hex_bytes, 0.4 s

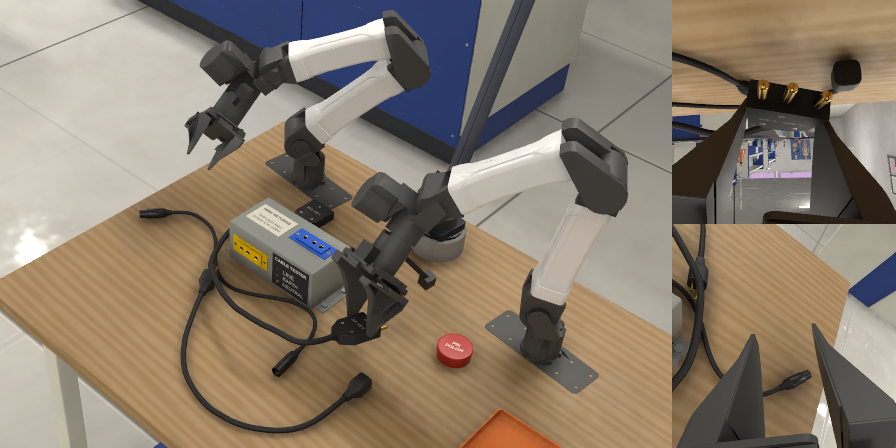R -174 1074 1497, -48 45 -75, -79 -59 15, 43. L 114 1167 1192, -54 69 -49, 52 -19 -84, 53. Camera 1234, 4 63 78, 100 -6 0

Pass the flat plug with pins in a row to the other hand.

95486F83FA358AB7826D179A8627547EE67BB876C7
